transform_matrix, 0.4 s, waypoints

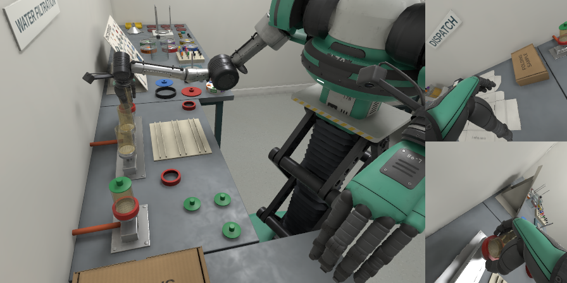R 470 -560 93, -8 -1 -100, -17 -98 3, 58, tips 13 9 124, 21 82 126, 3 83 126, -12 76 122, -27 78 109. L 440 270 287, 1 0 -100, -100 0 -1, 96, tips 15 12 123, 21 -106 124, 4 -106 125, -13 -107 122, -28 -104 102. Camera 714 330 585, -48 -64 -60, -82 57 3
right matrix: 0.982 -0.173 -0.079 0.470 -0.175 -0.985 -0.012 -0.560 -0.076 0.026 -0.997 0.093; gripper: 0.058; thumb: 0.013 0.009 0.124; index: 0.021 0.082 0.126; middle: 0.003 0.083 0.126; ring: -0.012 0.076 0.122; little: -0.027 0.078 0.109
left matrix: 0.000 -1.000 0.007 0.440 -1.000 0.000 0.003 0.270 -0.003 -0.007 -1.000 0.287; gripper: 0.096; thumb: 0.015 0.012 0.123; index: 0.021 -0.106 0.124; middle: 0.004 -0.106 0.125; ring: -0.013 -0.107 0.122; little: -0.028 -0.104 0.102

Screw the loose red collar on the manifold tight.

right matrix: 0.769 0.637 -0.045 0.468 0.634 -0.770 -0.071 -0.556 -0.080 0.026 -0.996 0.093; gripper: 0.067; thumb: 0.015 0.006 0.124; index: 0.021 0.087 0.126; middle: 0.004 0.088 0.126; ring: -0.012 0.088 0.122; little: -0.028 0.090 0.109
left matrix: 0.000 -1.000 0.000 0.440 -1.000 0.000 -0.001 0.269 0.001 0.000 -1.000 0.287
